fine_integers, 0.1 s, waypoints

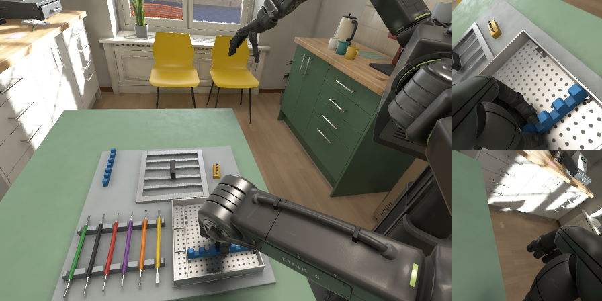R 545 -12 261, 0 0 -100, 100 0 0, 81, tips 13 -10 103, 18 89 104, 3 90 105, -11 90 102, -24 88 86. L 282 461 35, -17 16 -97, -68 69 24, 6, tips 12 -28 105, 20 -46 105, 5 -46 106, -8 -35 48, -18 -35 43. Base. Camera 170 693 481, 39 -69 -61, -83 -55 9
54497,-1156,26068,22215,22213,-43,8060,1253,-1035,10329,1775,8899,10427,330,8962,10528,-1055,8990,10218,-2367,8784,8576,28242,46061,3531,11515,-27944,-3290,576,1231,-2783,10537,2030,-4628,10515,484,-4611,10595,-834,-3537,4845,-1821,-3457,4337,0,0,0

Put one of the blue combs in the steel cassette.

54540,-1132,26048,22216,22212,-20,8060,1252,-1034,10329,1776,8898,10428,330,8961,10529,-1056,8989,10218,-2368,8783,8577,28386,45861,2965,11694,-28376,-2124,0,1336,-4044,10152,1938,-4358,10429,513,-4272,10338,-845,-3463,4923,-1764,-3365,4406,-5,-9,-3
